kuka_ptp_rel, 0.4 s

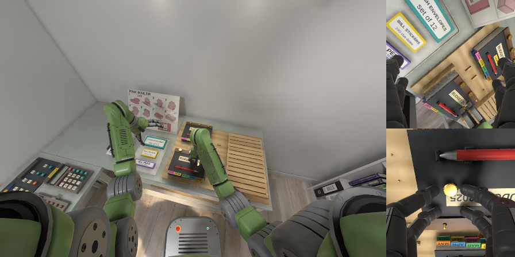R joints -24 -4 34 81 123 143 71, 451 -37 108, 0 0 -100, 24 97 0, 28, tips 19 -22 146, 18 21 146, -18 22 146, -18 -22 146. L joints 15 2 50 69 144 143 -112, 569 240 235, 24 -28 -93, 59 -72 37, 126, tips 18 74 147, 18 -74 147, -18 -74 147, -18 74 147. Torso joints 795. Base. Camera 110 0 837, 63 -1 -77, -1 -100 0

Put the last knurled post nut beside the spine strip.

R: GRIP(16.6)
R: SET_thumb({thumb_x 0.0, thumb_y 5.5, thumb_z 0.0})
R: SET_index({index_x 0.0, index_y -6.0, index_z -0.3})
R: SET_middle({middle_x 0.0, middle_y -5.2, middle_z 0.0})
R: SET_ring({ring_x 0.0, ring_y 5.1, ring_z 0.0})
